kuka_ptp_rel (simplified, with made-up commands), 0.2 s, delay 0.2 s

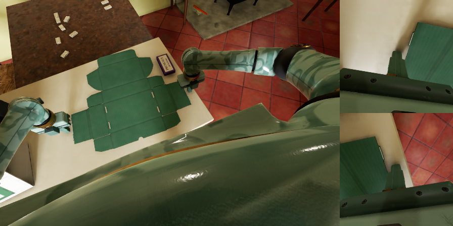R joints 49 43 -77 91 80 -90 79, 416 -256 13, 0 -7 -100, -3 -100 7, 0. L joints 29 41 -41 86 73 -100 56, 433 334 13, 2 7 -100, -4 -100 -7, 0. Torso joints 396. Base. Camera 96 -22 628, 36 -14 -92, -38 -93 0

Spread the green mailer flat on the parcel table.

R: PTP_REL {A1 0.26, A2 -0.40, A3 -0.06, A4 0.35, A5 0.25, A6 -0.75, A7 0.88}
R: GRIP(0.3)
L: PTP_REL {A1 0.26, A2 -0.20, A3 -0.14, A4 0.54, A5 0.65, A6 -0.97, A7 0.94}
L: GRIP(0.1)
